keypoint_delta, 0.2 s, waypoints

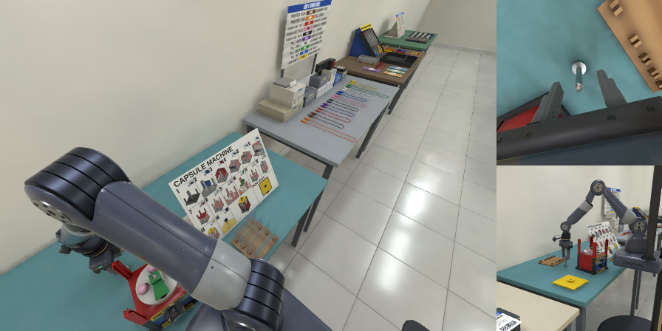R -451 722 263, 1 100 0, -42 0 91, 52. Base. Camera 1560, 0 70 72, 100 0 0

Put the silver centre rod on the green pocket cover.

R500540500500500500500500500 B500500500
